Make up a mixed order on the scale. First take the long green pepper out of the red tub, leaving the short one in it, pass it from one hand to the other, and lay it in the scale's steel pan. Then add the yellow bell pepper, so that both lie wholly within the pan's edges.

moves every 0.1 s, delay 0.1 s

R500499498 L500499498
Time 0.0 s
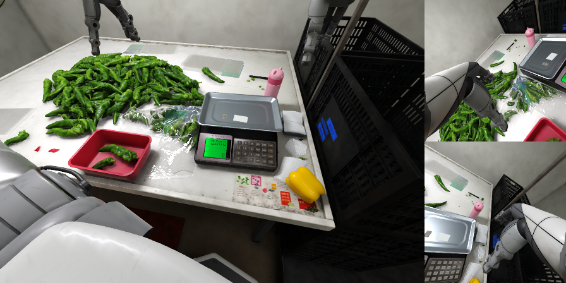C549 R554540357500600500550500587103t509490633i525612635m507613635r489613631e607504279 L436544378500600500450500413104t509510633i525388635m506387635r489387631e369550316

L498504496500501499500t501496501i500504501m500504500r500504500
L494511493500503497500t501493501i500507501m500507500r500507500
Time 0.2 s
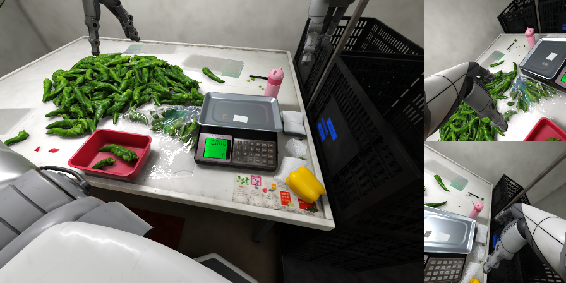C549 R554540357500600500550500587103t509490633i525612635m507613635r489613631e607504279 L435545378500600500450500414104t509509633i525389635m506388635r489388631e368551316

R500499499 L488521489500506494500t501491500i500509500m500510500r500510500
L483531485499508492500t502491500i500509500m500510500r500510500
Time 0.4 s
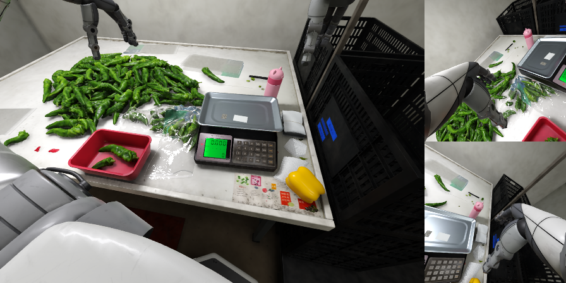C549 R554540357500600500550500587103t509490633i525612635m507613635r489613631e607504279 L433549376504600500446502416091t510502634i525396636m506395635r489394631e368560315

L480540482499507490500t502490500i500510500m500510500r500510500e498561477
L479543480498506490500t502490500i500510500m500510500r500510500e494555464
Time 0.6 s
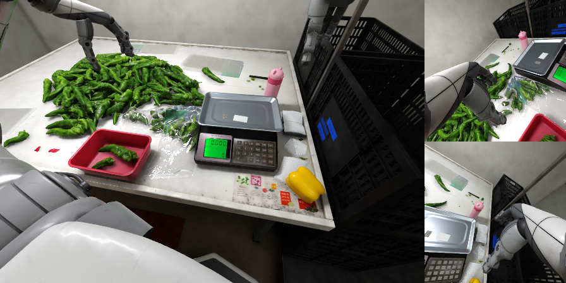C549 R554540357500600500550500587103t509490633i525612635m507613635r489613631e607504279 L430555374510600499443505418082t511498634i525400636m506400635r489400631e368566313

L478544479498505490500t502490500i500510500m500511500r500511500e497550461
L478543480498504490500t502490500i500509500m500511500r500511500
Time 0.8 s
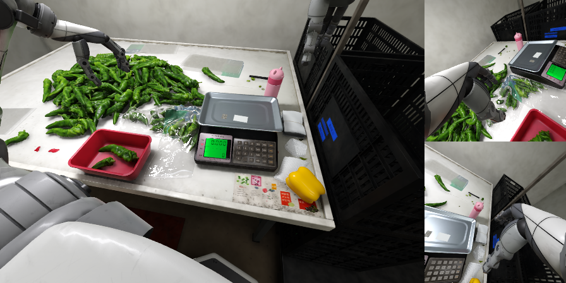C549 R554540357500600500550500587103t509490633i525612635m507613635r489613631e607504279 L425566368519598497440509421065t512490634i525409636m506408635r489408631e367584302

L479544481497501490500t502490500i500510500m500511500r500511500
L479545481497499491500t501492500i500504500m500505500r500505500
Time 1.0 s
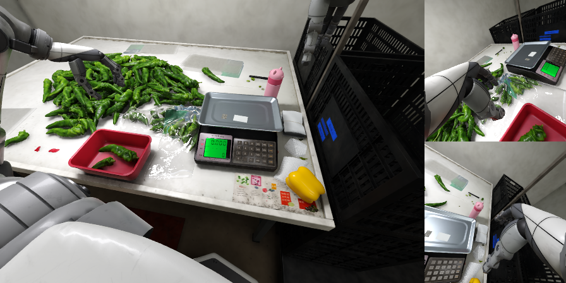C549 R554539357500600500550500587103t509490633i525612635m507613635r489613631e607504279 L422573366525597496439512422055t513485634i525413636m506414635r489414631e367590298

L479545481498497492500t500498500i500505500m500504500r500504500
L479545480498496492500t500498500
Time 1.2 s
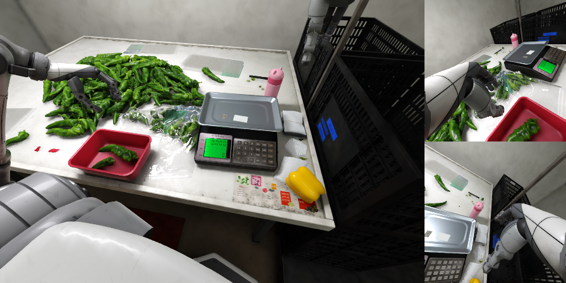C549 R554540357500600500550500587103t509490633i525612635m507613635r489613631e607504279 L418583362531595494441515420047t514480634i525417636m506418635r489417631e370600289

L480544481498494492500t500495499i500506499m500503499
L481542482498493493500t500499500i500501500m500501500
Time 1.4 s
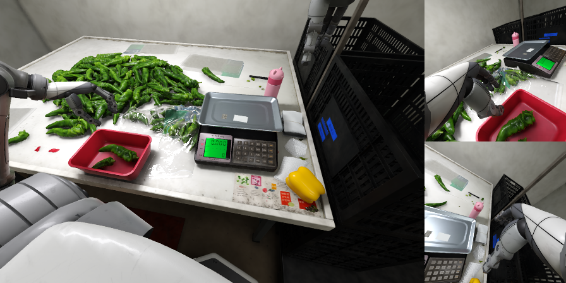C549 R554540357500600500550500587103t509490633i525612635m507613635r489613631e607504279 L412595357539592495446518417042t514478634i525421636m506420635r489419631e375612276

L485535485499494494500e519526469
L489526488499495496500t500501500e516519478
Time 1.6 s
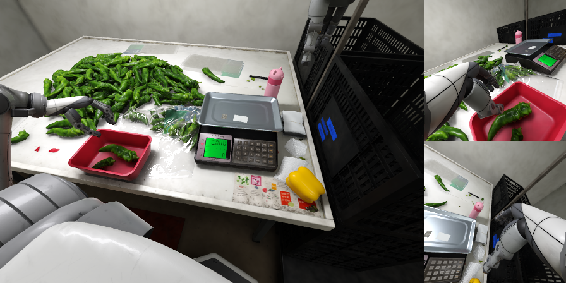C549 R554540357500600500550500587103t509490633i525612635m507613635r489613631e607504279 L410601355543590495450519415041t514478634i525421636m506420635r489419631e377615271

L493515493499496498500
hold
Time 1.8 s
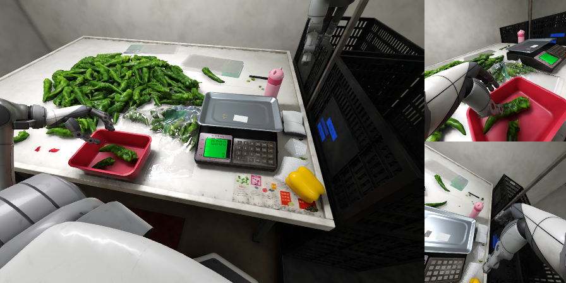C549 R554540357500600500550500587103t509490633i525612635m507613635r489613631e607504279 L408606353545589497454520414042t514479634i525420636m506420635r489419631e381620266

hold
L501499499
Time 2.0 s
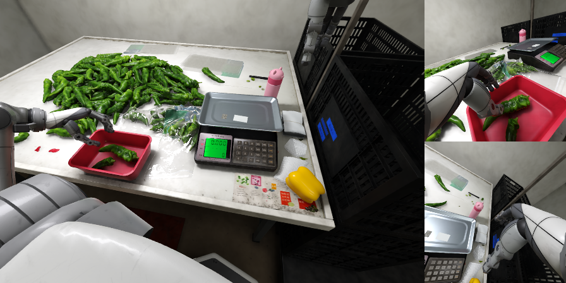C549 R554540357500600500550500587103t509490633i525612635m507613635r489613631e607504279 L407607353546589497455520413042t514478634i525420636m506420635r489419631e381621265

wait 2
L500498498
hold
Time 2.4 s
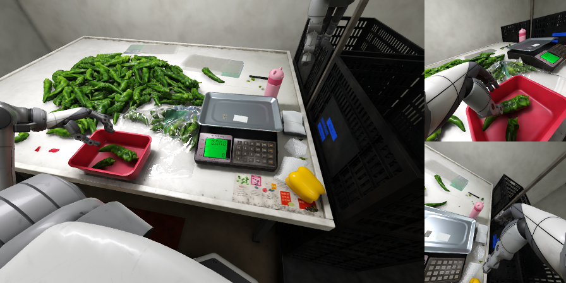C549 R554540357500600500550500587103t509490633i525612635m507613635r489613631e607504279 L407607352546589497455520413042t514478634i525420636m506420635r489419631e381621265

L501498498
hold
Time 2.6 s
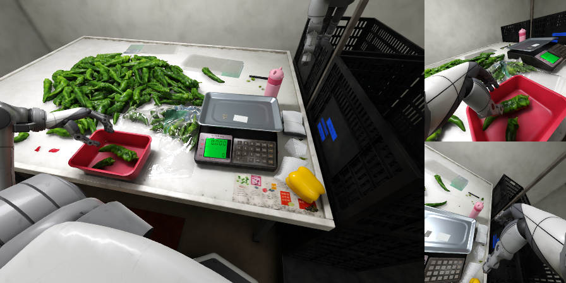C549 R554540357500600500550500587103t509490633i525612635m507613635r489613631e607504279 L407607352546589497455520413042t514478634i525420636m506420635r489419631e381620265

hold
L500503500503498501500
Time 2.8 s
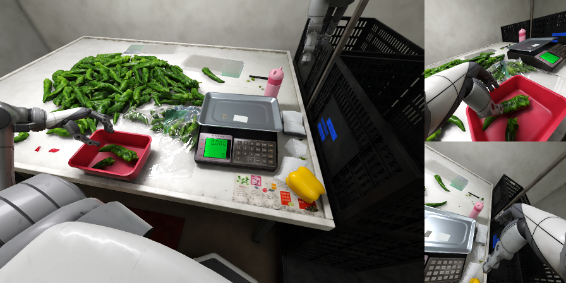C549 R554540357500600500550500587103t509490633i525612635m507613635r489613631e607504279 L408607352546589497455520413042t514478634i525420636m506420635r489419631e381620265

L501509500505496503500
L501517501508493504500
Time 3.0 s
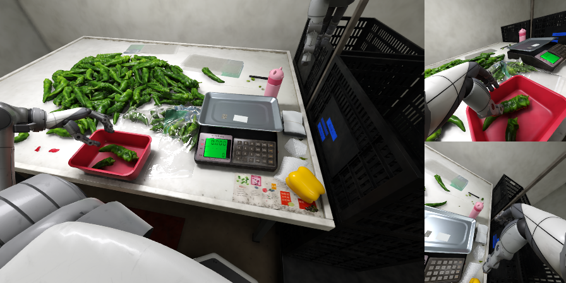C549 R554540357500600500550500587103t509490633i525612635m507613635r489613631e607504279 L407607352545589498455521413042t514478634i525420636m506420635r489419631e382621264

L502523501511491506500
L503526501512490507500
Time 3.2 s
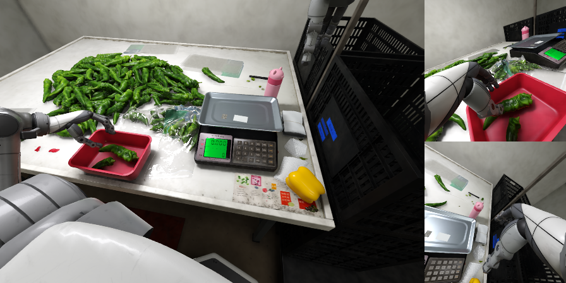C549 R554540357500600500550500587103t509490633i525612635m507613635r489613631e607504279 L407611353542590505459524412042t514478634i525420636m506420635r489419631e386624261

L502525500511491506500e538525482
L502520500508493505500
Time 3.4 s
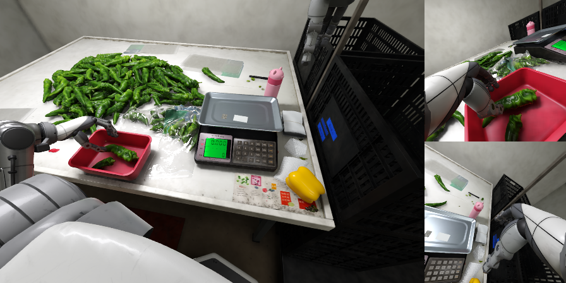C549 R554540357500600500550500587103t509490633i525612635m507613635r489613631e607504279 L408618354536591518465531412042t514478634i525420636m506420635r489419631e397633255

L501515500505495504500t500499500i500503499m500502500r500502500
L501511499504496503500t501496501i500507500m500505500r500505500
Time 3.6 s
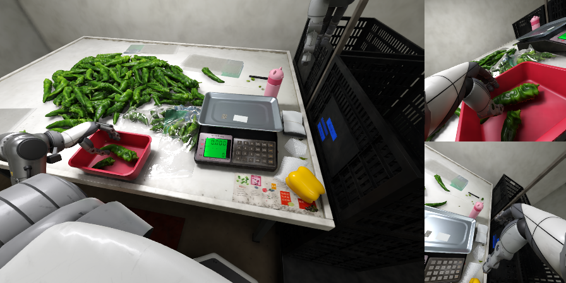C549 R554540357500600500550500587103t509490633i525612635m507613635r489613631e607504279 L408622355532591525468535412042t514478634i525420636m506420635r489420631e402635252

L501509499503497502500i500506500m500505500r500505500
L501505499t501496500i500505500m500505500r500505500
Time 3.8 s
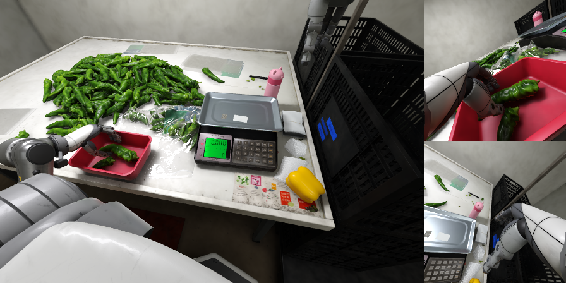C549 R554540357500600500550500587103t509490633i525612635m507613635r489613631e607504279 L408624355530591527470536412038t514477634i525424635m506423635r489422631e403636251

Lt501495500i500506500m500505500r500505500
Lt501495500i500506500m500505500r500505500
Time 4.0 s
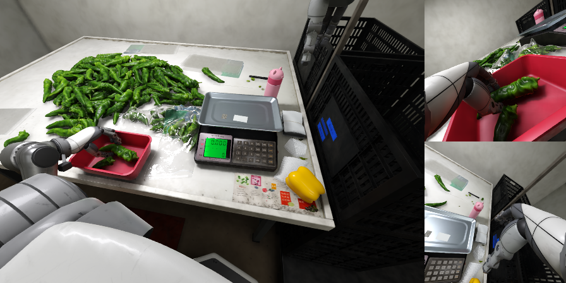C549 R554540357500600500550500587103t509490633i525612635m507613635r489613631e607504279 L408626355529591529470537412031t515474634i525427636m506427635r489426631e405637250

Lt500499500i500502500m500501500r500505500
Lt500494498i499504498m500501499r500505500
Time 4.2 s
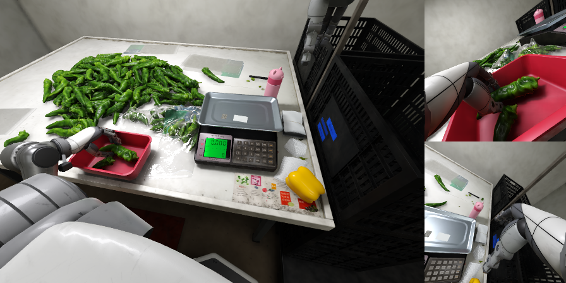C549 R554540357500600500550500587103t509490633i525612635m507613635r489613631e607504279 L408625355529591529470537412029t515473635i525429636m506428636r489430631e405637250

Lt501488497i499506498m500502499
Lt501485496i499508497m500504498
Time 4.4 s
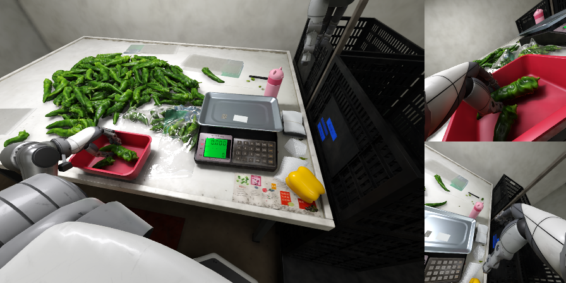C549 R554540357500600500550500587103t509490633i525612635m507613635r489613631e607504279 L408625355529591529470537412029t515473634i525429636m506428635r489432631e405637250

Lt501486497r500502499
Lt501486497i499509498m500504499r500503499
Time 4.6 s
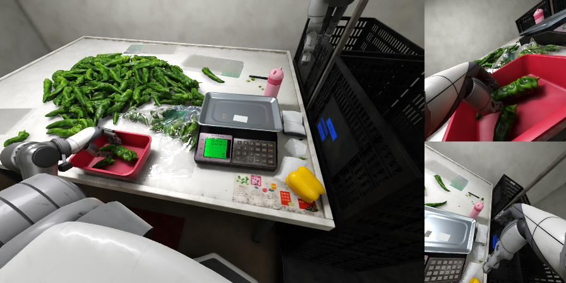C549 R554540357500600500550500587103t509490633i525612635m507613635r489613631e607504279 L408626355529591528470537412027t515472634i525429635m506428635r489433631e405637250

Lt501486497r500502499
Lt501486497
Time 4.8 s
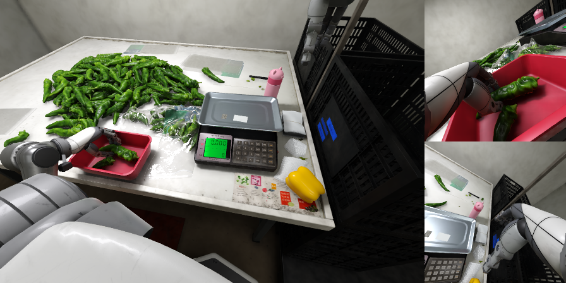C549 R554540357500600500550500587103t509490633i525612635m507613635r489613631e607504279 L408626355529591528470537412026t515472634i525430635m506429635r489433631e405637250

Lt501486497
Lt501486497
L500498500t501486497r500501500
Lt500487497
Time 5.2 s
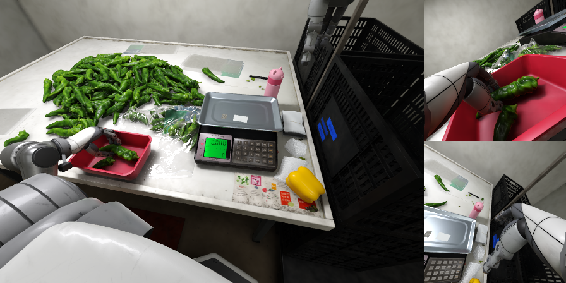C549 R554540357500600500550500587103t509490633i525612635m507613635r489613631e607504279 L408626355529591528470537412026t515471634i525430636m506429635r489433631e405637250

L500499499t500487497
Lt500487497
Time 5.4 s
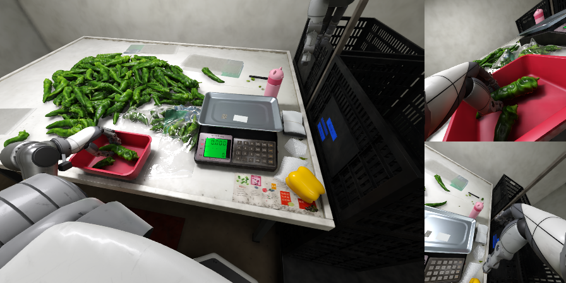C549 R554540357500600500550500587103t509490633i525612635m507613635r489613631e607504279 L408625355529591528470537412026t515471634i525430636m506429635r489433631e405637251

Lt500487497r500502499
R501497498 L500497499t500487497
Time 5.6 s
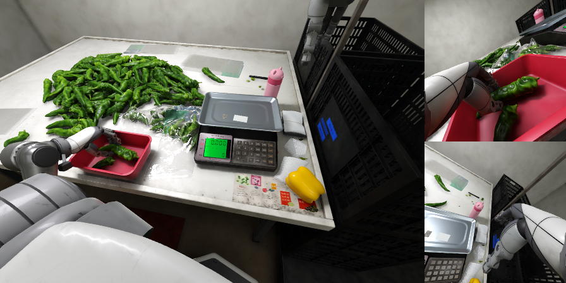C549 R554540357500600500550500587103t509490633i525612635m507613635r489613631e607504279 L408626355529591528470537412026t515471634i525430636m506429635r489433631e405637250

R501492498e500494501 L500491499t500487497e502494502
R500485499e500486501 L500484499t500486497r500501500e502486501
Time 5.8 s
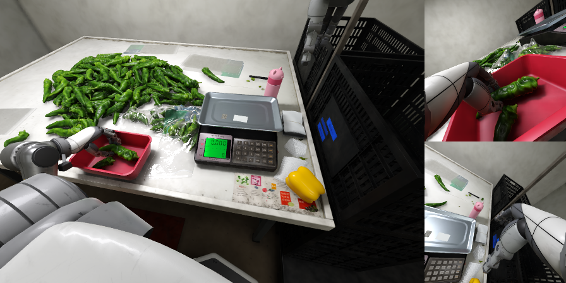C549 R554539357500600500550500587103t509490633i525612635m507613635r489613631e607504279 L408625355529591528470537412026t515471634i525430636m506429635r489434631e405637250

R500478498e499479501 L500477499t500486497e501479501
R500472498e498476500 L500472499t500486496e497477502
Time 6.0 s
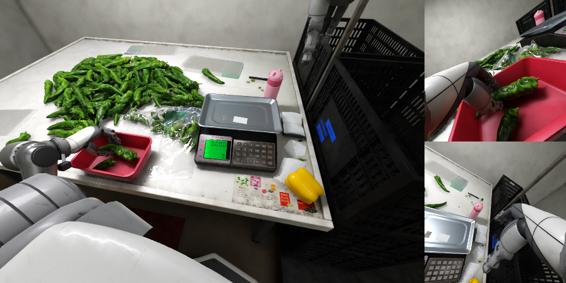C549 R554539357500600500550500587103t509490633i525612635m507613635r489613631e607503279 L408625355529591529470537412026t515471634i525430636m506429635r489433631e405636251

R500472498e498477500 L500472499t500486496e497477502
R501475499e499478501 L500474499t500486496e498478501
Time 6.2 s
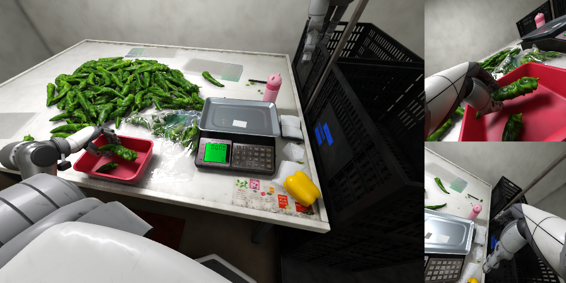C549 R554538357500600500550500587103t509490633i525612635m507613635r489613631e607502279 L408624355529591529470537412026t515471634i525430636m506429635r489433631e404636251

R501479499e500479501 L501477499t500487497e501479500
R501478499e500479501 L501477499t500487497e501478500
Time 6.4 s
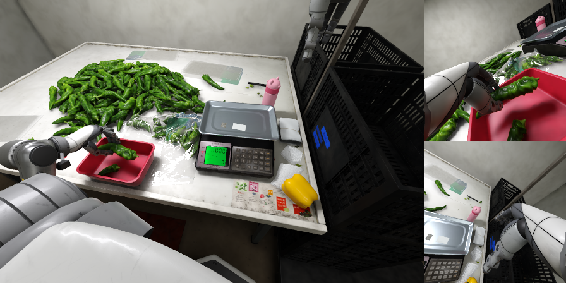C549 R554538357500600500550500587103t509490633i525612635m507613635r489613631e607503279 L408624355529591528470537412026t515471634i525430636m506429635r489433631e404637251

R500477498e500479501 L500477499t500487497e501478500
R500476498e500478501 L500476499t500487497e500478500
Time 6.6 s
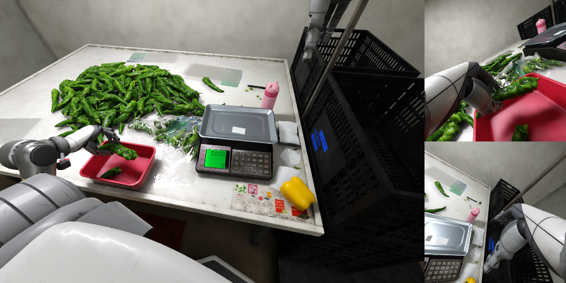C549 R554538357500600500550500587103t509490633i525612635m507613635r489613631e607504279 L408624355529591528470537412026t515471634i525430636m506429635r489433631e405637251

R500478498e500479501 L500478499t500487497e502479500
R501484498e501481501 L500483499t500487497e504480499
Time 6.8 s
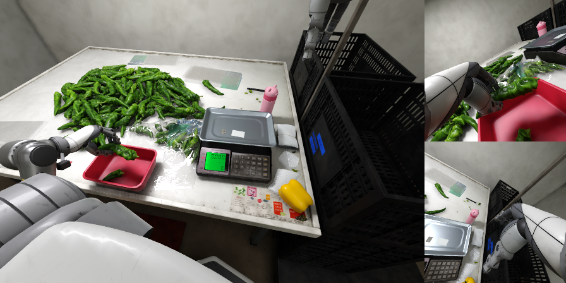C549 R554538357500600500550500587103t509490633i525612635m507613635r489613631e607504279 L408624355529591529470537412026t515471634i525430636m506429635r489433631e405637251

R501491498 L500491499t499487497
R501497499 Lt499487497
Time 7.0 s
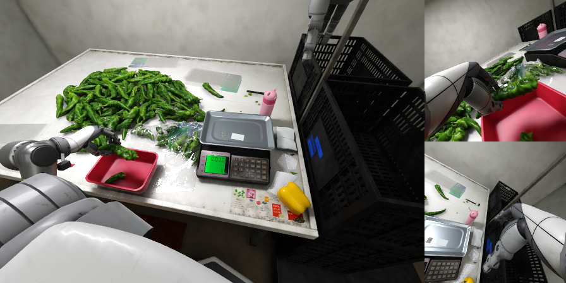C549 R554539357500600500550500587103t509490633i525612635m507613635r489613631e607504279 L408625355529591529470537412026t515471634i525430636m506429635r489433631e405637251

Lt499486497
Lt499486497
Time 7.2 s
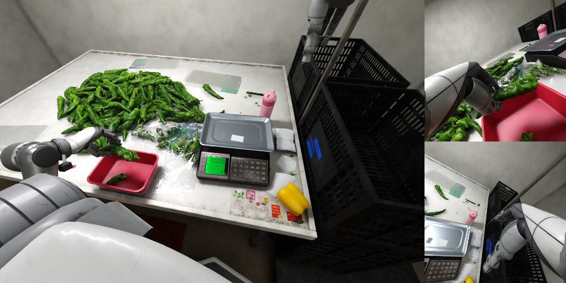C549 R554540357500600500550500587103t509490633i525612635m507613635r489613631e607504279 L408626355529591528470537412026t515471634i525430636m506429635r489433631e405637251

Lt499486497
Rm500499500r500499500 L501498498t499486496
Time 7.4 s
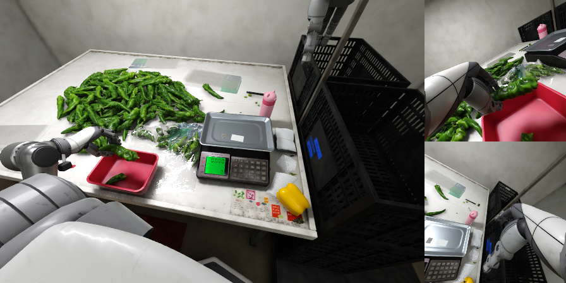C549 R554540357500600500550500587103t509490633i525612635m507613635r489613631e607504279 L408625355529591528470537412026t515471634i525430636m506429635r489433631e405637251

R497503499500501500500t501504501i500496501m500496500r500496500 L507497501501501500500t499486496
R491510502500502501500t501507501i500493501m500493500r500493500 L515496505501502500500t499486496
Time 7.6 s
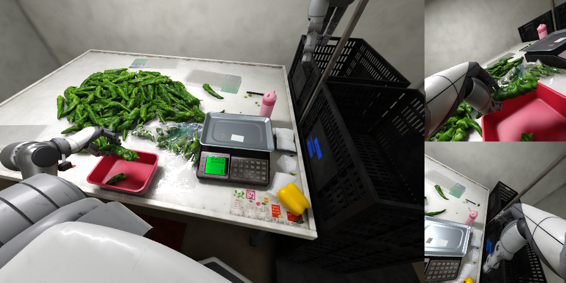C549 R554540357500600500550500587103t509490633i525612635m507612635r489612631e607504279 L408625355529591529470537412026t515471634i525430636m506429635r489433631e405637251

R484520507501504501500t502509500i500491500m500490500r500491500 L527495511501504500500t499487497
R478528511501506502500t502510500i500490499m500490500r500490500 L537494516501506500500t499487497
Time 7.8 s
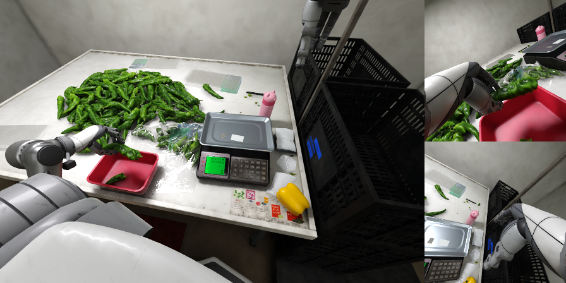C549 R552543359499600500552501586094t510496634i525606636m506607635r489607631e606505281 L412625357530591529469538413026t515471634i525430636m506429635r489433631e406638252

R473534514501507502500t502510500i500491500m500490500r500490500 L544494519501507500500t499487497e513508529
R471537515500507502500t502510500i500491500m500490500r500489500 L547493520501507500500t499486497e516508532
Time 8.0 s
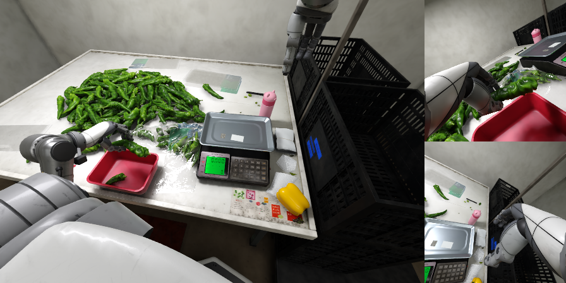C549 R545551362497600500557501582077t511504634i525598635m506598635r489599631e600509287 L423624362531591527463538415026t515471634i525430636m506429635r489433631e409640259

R471538514501507502500t502510500i500490500m500489500r500489500 L549493521502507500500t499486496e517507533
R471538514501507502500t500504500i500498500m500499500r500495500 L548493521502507500500t499486496e516506534
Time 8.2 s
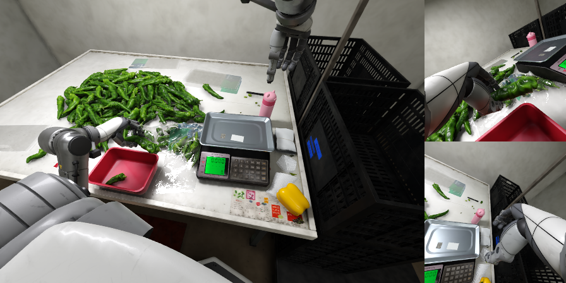C549 R540558365496600500560502580068t512509634i525593636m506593635r489593631e597511289 L430623365532591527460539417026t515471634i525430636m506429635r489433631e411641263

R471538514501507502500t500499500i500500499m500499500r500499500 L548492520502507500500t499487496e517504535
R470538514501508502500t500501500i500498500m500497500r500498500 L549492521502508500500t499487497e518503535
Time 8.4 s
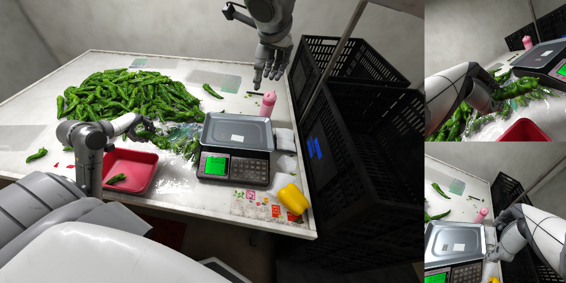C549 R534566368495600501564503577063t512512634i525591636m506591635r489589631e591514293 L441622370533591526456539419026t515471634i525430636m506429635r489433631e414642269

R471538514502508502500t500503500i500498500m500499500 L549493521502508500500t499487497e520501535
R471538514502507502500t501516499i500492500m500496500 L548493521501507500500t498487497e521500534
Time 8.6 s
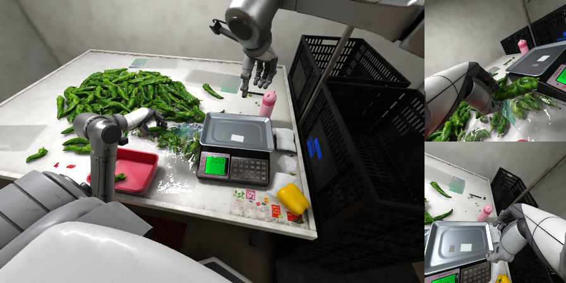C549 R526576372493600502569503572060t512513634i525589635m506589635r489588631e581521299 L453620375535590525450540423026t515471634i525430636m506429635r489433631e420643280

R471538515502507502500t500501500i500498500m500498500 L549493520501507500500t498486497e522499534
R470537514502507502500t500498500 L548493520502508499500t498486497e523498533
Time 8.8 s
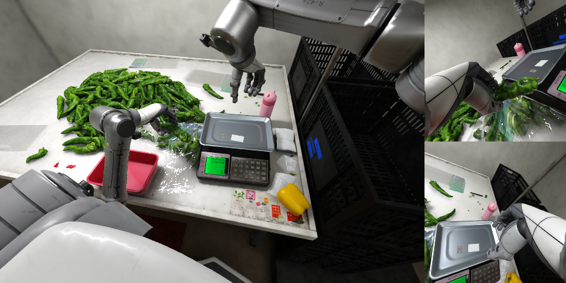C549 R520585376492600503573504568049t514520634i525585635m506587635r489588631e573527302 L464619380536591523446540426026t515471634i525430636m506429635r489433631e424642287

R471536514502507502500 L548493521502508499500t498486497e524497532
R473535513502507502500 L548492521502507499500t498486496e525495532
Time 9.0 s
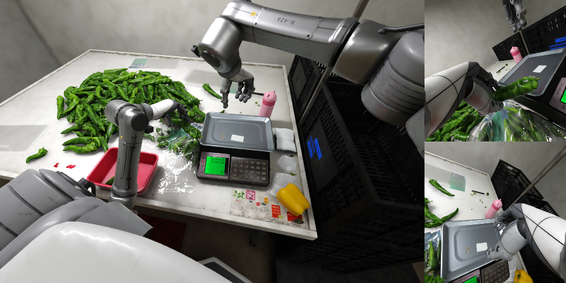C549 R513593379491600504576504564055t513515634i525587635m506587635r489588631e565532305 L474618384537590522442541430026t515471634i525430636m506429635r489433631e429642294

R478529510502506502500 L547493520502507500500t498486496e525494530
R484520507501504502500e473512502 L545493519502507500500t498486496
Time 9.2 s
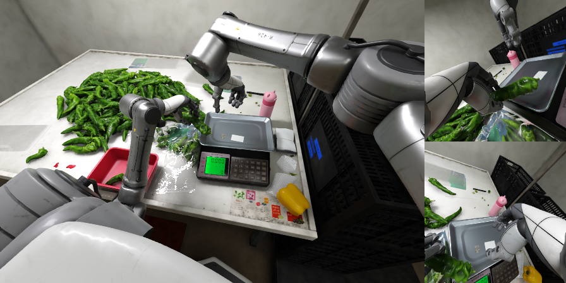C549 R508600382490599505579505561055t513515634i525587635m506587635r489588631e558537306 L484617389538590521438542433026t515471634i525430636m506429635r489433631e435640300

R491510504501502501500e482506501 L538494515502505499500t498487496
R496503500501501500500 L528495511501504499500t498487497
